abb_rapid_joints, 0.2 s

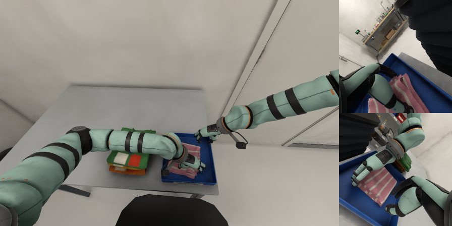R joints 109 54 -133 115 -28 8 106, 395 -122 88, 0 -3 -100, 11 99 -3, 26, tips 13 20 105, 17 59 105, 3 59 105. L joints 56 28 -77 109 72 -59 11, 297 -67 17, 0 0 -100, 7 100 0, 79, tips 13 8 103, 18 -80 105, 4 -86 104. Torso joints 272. Base. Camera 124 6 595, 64 6 -77, 8 -100 -1
T_ROB_R: MoveAbsJ [108.6,54.3,-132.8,115.1,-27.8,7.7,106.4], vmax, fine, tool0;
T_ROB_R: g_MoveTo 26.1;
T_ROB_R: Set_thumb [12.6,20.0,104.8];
T_ROB_R: Set_index [17.5,58.7,105.4];
T_ROB_R: Set_middle [3.0,58.8,104.9];
T_ROB_L: MoveAbsJ [55.8,28.3,-77.3,109.2,72.1,-58.8,11.1], vmax, fine, tool0;
T_ROB_L: g_MoveTo 78.6;
T_ROB_L: Set_thumb [12.6,7.9,103.0];
T_ROB_L: Set_index [17.9,-80.5,105.1];
T_ROB_L: Set_middle [3.6,-86.2,104.1];
Set_torso [271.7];
Set_base [0.0,0.0,0.0];

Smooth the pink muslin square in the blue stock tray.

T_ROB_R: Set_thumb [12.6,20.1,104.8];
T_ROB_R: Set_index [17.4,58.8,105.8];
T_ROB_R: Set_middle [3.1,58.9,104.9];
T_ROB_L: MoveAbsJ [55.6,27.8,-77.4,108.8,71.7,-58.6,11.0], vmax, fine, tool0;
T_ROB_L: Set_thumb [13.4,10.3,102.7];
T_ROB_L: Set_index [17.9,-81.3,105.4];
T_ROB_L: Set_middle [3.6,-81.2,105.1];
Set_base [0.0,0.1,0.0];
